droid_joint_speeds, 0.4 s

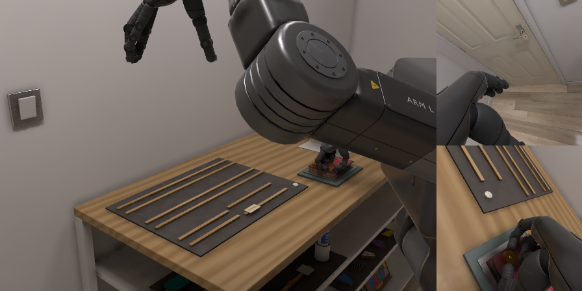R joints -48 28 69 92 83 -69 -54, 80 -642 35, 0 0 -100, 100 -7 0, 11, tips 15 29 106, 22 66 108, 7 44 70, -10 41 62, -22 41 56. L joints 112 22 -61 88 74 -112 59, 465 82 531, 0 0 -100, -100 0 0, 96, tips 15 12 123, 21 -106 124, 4 -106 125, -13 -107 122, -28 -104 102. Torso joints 360. Base. Camera 331 787 646, 8 -93 -35, -100 -9 0

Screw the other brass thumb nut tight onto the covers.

[0.00, 0.00, 0.00, 0.00, 0.00, 0.00, 0.00, 1.00, -0.004, 0.018, -0.001, 0.004, -0.021, -0.003, 0.000, 0.000, 0.000, 0.000, 0.000, 0.000, 0.000, 0.000, 0.000, 0.00, 0.00, 0.00, 0.00, 0.00, 0.00, 0.00, 0.00, 0.000, 0.000, 0.000, 0.000, 0.000, 0.000, 0.000, 0.000, 0.000, 0.000, 0.000, 0.000, 0.000, 0.000, 0.000, 0.000, 0.000, 0.000, 0.000]
